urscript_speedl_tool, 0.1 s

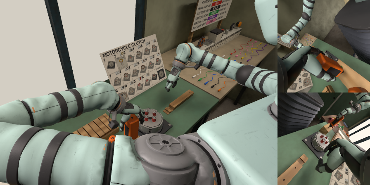R 197 569 699, 0 100 0, -65 0 -76, 15, tips 14 20 91, 14 59 92, 5 36 62. L 4 513 418, 2 100 0, -85 1 -53, 68, tips 13 1 105, 20 -79 106, 5 -79 106. Base. Camera 709, 4 65 76, 100 -6 0

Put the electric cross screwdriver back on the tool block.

speedl(in_tool([0.069, -0.050, -0.122, 0.00, 0.00, 0.00]), a=5) # right
rq_move(206) # right
set_thumb([0.000, 0.000, 0.000]) # right
set_index([0.000, 0.000, 0.000]) # right
set_middle([0.000, 0.000, 0.000]) # right
speedl(in_tool([0.000, 0.006, -0.151, 0.00, 0.00, 0.00]), a=5) # left
rq_move(42) # left
set_thumb([0.000, 0.000, 0.000]) # left
set_index([0.000, 0.000, 0.000]) # left
set_middle([0.000, 0.000, 0.000]) # left
set_base([0.000, 0.000, 0.00])
